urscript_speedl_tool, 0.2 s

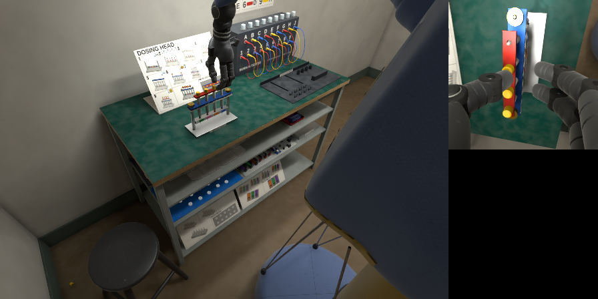R -28 454 878, -9 99 13, 61 16 -78, 24, tips 0 -24 177, 15 22 178, -15 23 178. Base. Camera 1474, 0 68 73, 100 1 0

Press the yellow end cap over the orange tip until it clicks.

speedl(in_tool([0.000, 0.004, 0.022, 0.00, 0.00, 0.00]), a=5)
rq_move(214)
set_thumb([0.000, 0.000, 0.000])
set_index([0.000, 0.000, 0.000])
set_middle([0.000, 0.000, 0.000])
set_base([0.000, 0.000, 0.00])
